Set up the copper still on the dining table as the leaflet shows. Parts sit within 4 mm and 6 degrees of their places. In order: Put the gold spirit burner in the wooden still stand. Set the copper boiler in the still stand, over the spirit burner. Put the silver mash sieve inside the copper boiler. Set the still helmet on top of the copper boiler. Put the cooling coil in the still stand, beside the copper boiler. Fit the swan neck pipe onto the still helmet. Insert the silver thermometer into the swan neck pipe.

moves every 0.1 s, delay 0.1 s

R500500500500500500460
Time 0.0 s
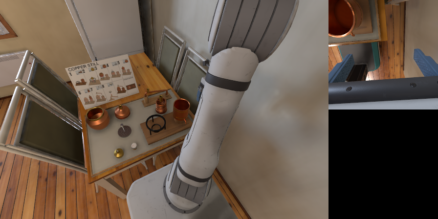C550 R557636378500600499591500542110e530525306

R495500498500500500460
R487501494500500500460
R475503489501500500460
R464505484501500500460
R457507481500500500465
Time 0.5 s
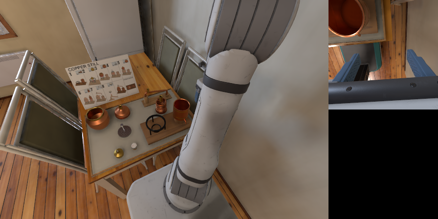C550 R550637375500600500591500542080e527524303

R453508479
R452510478
R452510478
R452511478
R452512479
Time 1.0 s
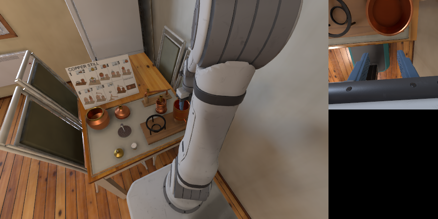C550 R525641364501600500591499542050e520521295

R452513479
R452514479
R452514479
R452515479
R452516479
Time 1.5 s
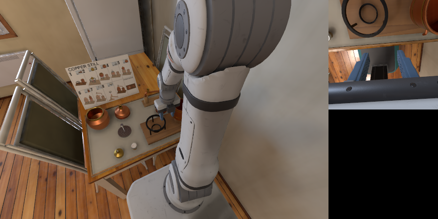C550 R500649353501600500591499542050e515521291

R453517479
R453517479
R453518480
R453519480
R453520480
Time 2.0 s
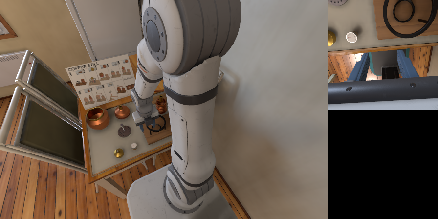C550 R476658342501600500591499542050e506522296

R453520480
R453521480
R454522480
R454523481
R456523481
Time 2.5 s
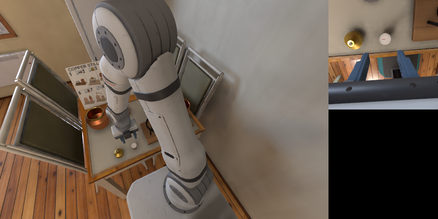C550 R452669331501600500591499542050e489527301

R458522482
R466519486
R476514490
R486508495
R494503498
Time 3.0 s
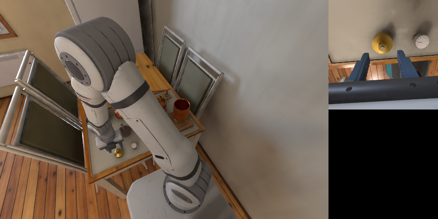C550 R435678324501600500591499542050e471535303

R499501500500500501500
hold
hold
R500501500
R501503501
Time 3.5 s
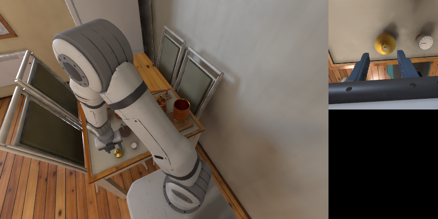C550 R434679324500600500591500542050e470536303

R501505501
R501505502
R501505502
R501505501
R501506501
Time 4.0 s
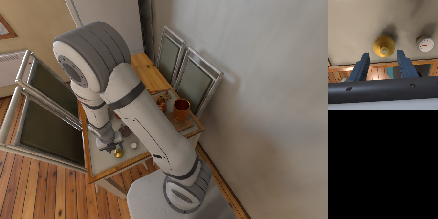C550 R435681324500600500591500542050e469537304

R501506501
R501506501
R501505500
R500505500
R500506500
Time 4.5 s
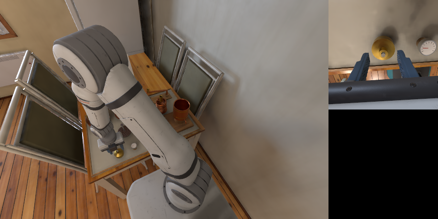C550 R435684325500600500591500542050e467539306

R500506501
R500506500
R500505500
R500506500
R500506500
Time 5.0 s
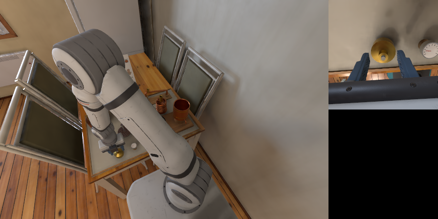C550 R435687325500600500591500542050e464541307

R500505500
R500503500
hold
hold
R500499500500500500460
R500499500500500500460
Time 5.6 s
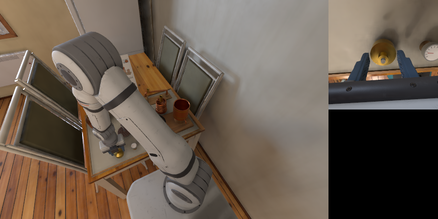C550 R435689325500600500591500542050e463543308

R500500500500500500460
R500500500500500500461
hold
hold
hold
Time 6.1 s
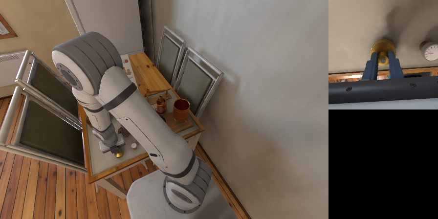C550 R435689325500600500591500542017e463543308

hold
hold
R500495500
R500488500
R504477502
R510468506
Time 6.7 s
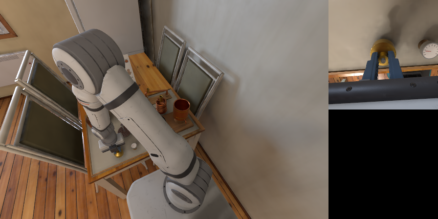C550 R435686325500600500591500542016e464541307

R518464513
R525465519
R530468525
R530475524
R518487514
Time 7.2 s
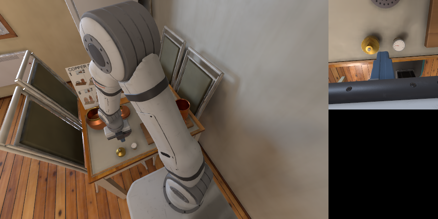C550 R447669334500600500591500542000e482530304

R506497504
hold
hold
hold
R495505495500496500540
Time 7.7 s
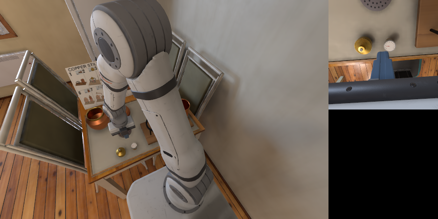C550 R450667336500600500591500542000e487529303

R489511491500492500540
R485516488500487500540
R483517487500484500540
R483518486500482500540
R484518486500482500533
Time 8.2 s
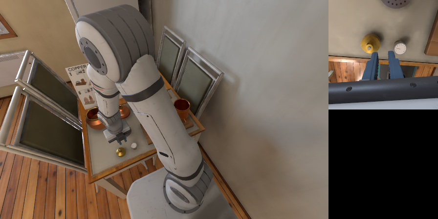C550 R443673331500600500580500560022e480532304

R486516488500485500500
R489513490500490500500
R493508494500495501500
hold
hold
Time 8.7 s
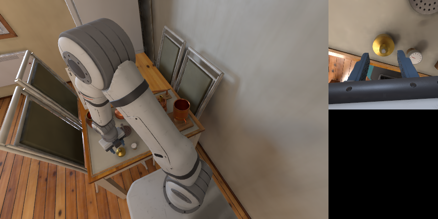C550 R438680326500600500567500574050e471536305

hold
R500500500
R500502500
R501504501
R500506501
R500506501
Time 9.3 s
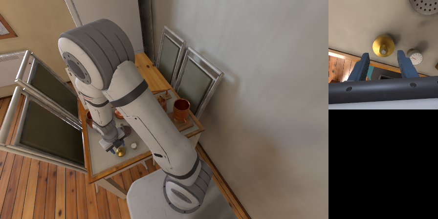C550 R438681326500600500567500574050e470537306

R500506500
R500506500
R500506500
R500505500
R500505500
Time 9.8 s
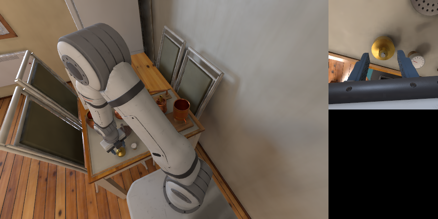C550 R438684326500600500567500574050e468539307

R500506500
R500506500
R500506500
R500505500
R500505500
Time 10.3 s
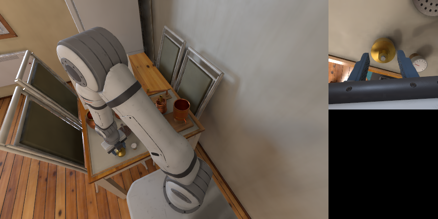C550 R438687326500600500567500574050e465541309

R501504500
hold
R500500500
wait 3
R500500500500500500460
R500500500500500499460
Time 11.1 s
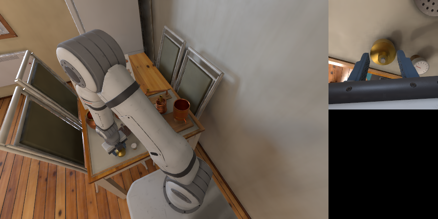C550 R438689326500600500567500574050e464542309

R500500500500500499460
R500500500500500500460
hold
hold
hold
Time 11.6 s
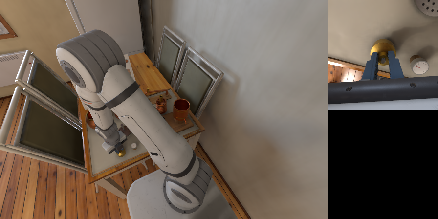C550 R438689326500600500567500574017e464542309

hold
R500496500
R500488500
R503478502
R510467507
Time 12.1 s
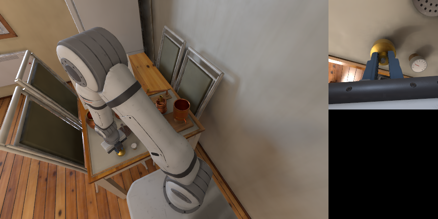C550 R438686326500600500567500574017e466541308

R519461514
R527461521
R534465526
R538470530
R540475532
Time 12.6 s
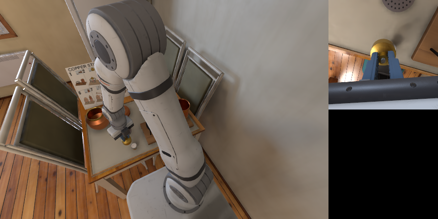C550 R451667336499600500567500574017e485530304

R542480533
R543485534
R544490535
R543495535
R541500533
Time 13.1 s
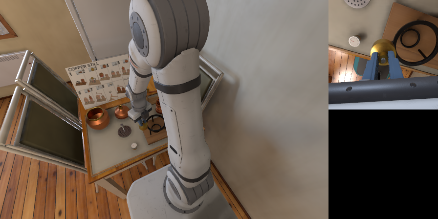C550 R473659353499600500567501574017e500525305

R535503528
R526505521
R516504513
R507502506
hold
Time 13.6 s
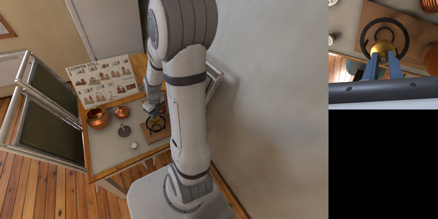C550 R487660364500600500567500574017e505527311

hold
R499507500500500499500
R500514500
R500521501
R500525501
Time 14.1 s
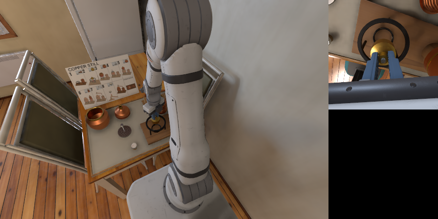C550 R487664365501600500567500574017e504528314

R500528501
R500528500
R500526500
R500523500
R500518500
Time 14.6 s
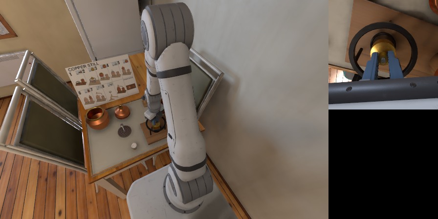C550 R487679365501600500567500574017e500535326

R500513500
R500508500
R500506500
R500503500
R500501500
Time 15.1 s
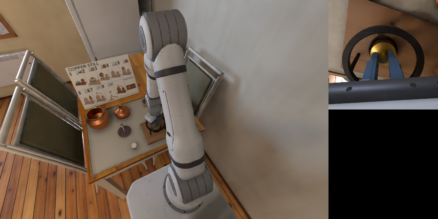C550 R487684365501600500567500574017e498539331

hold
hold
R500500500499500500540
R500500500499500500540
R500500500500500500540
R500500499500500500536
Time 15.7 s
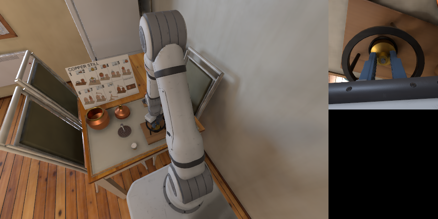C550 R486685365501600499567500574028e498539332

hold
hold
hold
hold
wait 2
R501491500
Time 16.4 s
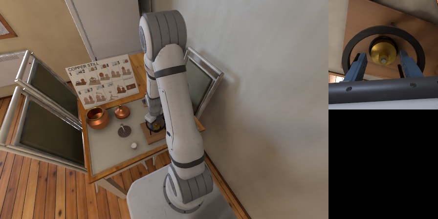C550 R486685365501600499567500574060e498539332

R500481500
R500472500
R498469500
R490471501
R479476503
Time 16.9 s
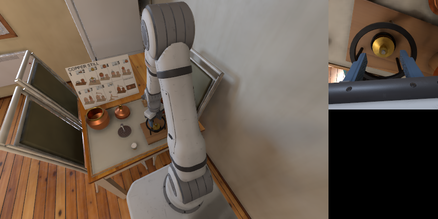C550 R486675365501600499567500574060e501533324

R465482505500500500500
R455485507
R449488506
R448490507
R448492507
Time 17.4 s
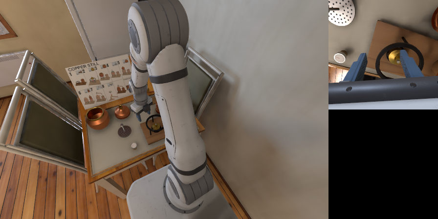C550 R470665367501600499567500574060e494532318

R448493507
R448494507
R448496507
R448497507
R447497508
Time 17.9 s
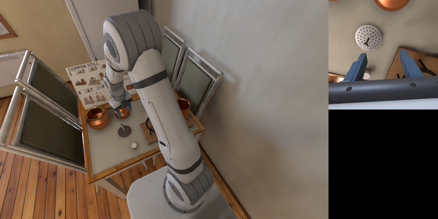C550 R440662372501600499567500574060e482537320

R447498508
R448499507
R448500507
R448501507
R450504507
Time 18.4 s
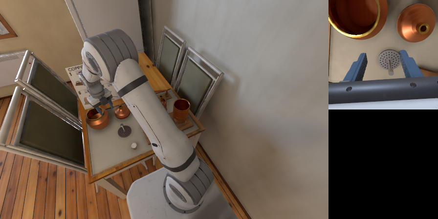C550 R413661376501600499567500574060e467548324

R455506506
R468508505
R480508503
R491505501
hold
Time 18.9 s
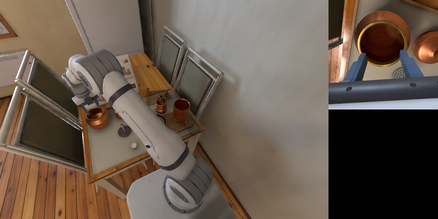C550 R393664379501600499567500574060e455561327

hold
hold
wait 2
R500501501500500500540
R500503501500500500540
R501505501500500500540
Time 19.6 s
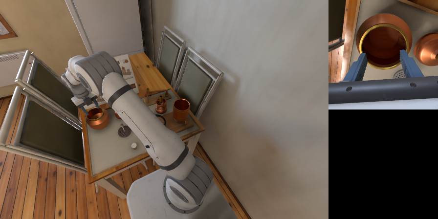C550 R392665379501600500567500574060e455561327

R501506501500500500540
R500506501500500500539
R500506500
R500505500
R500505500
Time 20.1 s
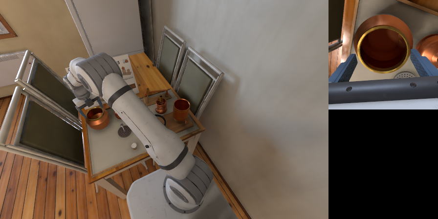C550 R392668379501600499567500574103e454563328

R500506501
R500506501
R501505500
R500505500
R500506500
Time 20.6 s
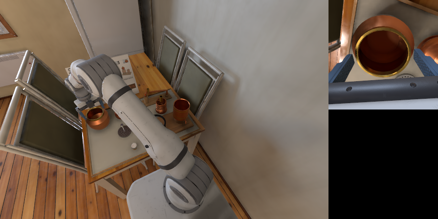C550 R392671379501600500567500574110e454564328

R500506500
R500506500
R500504500
hold
hold
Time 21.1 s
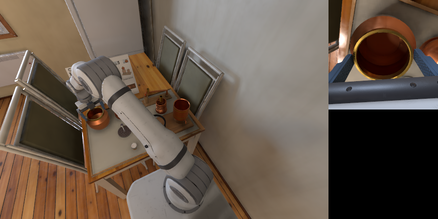C550 R392674380501600499567500574110e453566329

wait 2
R500500500500500500460
R500500500500500500460
R500499500500500500460
R501499500500500500490
R501497500500500500490
R501490500500500500490
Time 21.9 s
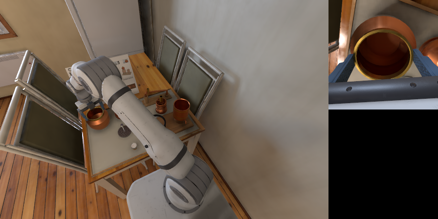C550 R392674379501600499567500574103e453566329

R501478499
R507464498
R515454497
R528453496
R538457494
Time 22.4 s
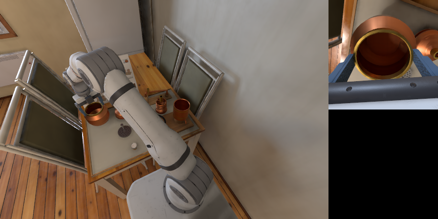C550 R397659379501600499567500574103e458558326

R546465493
R549470493
R552476492
R554480491
R556484491
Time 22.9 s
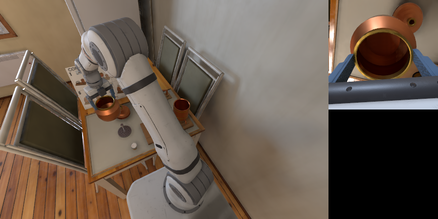C550 R421644375501600500567500574103e476540318

R556487491
R557491491
R557494492
R558496492500500500500
R557499492
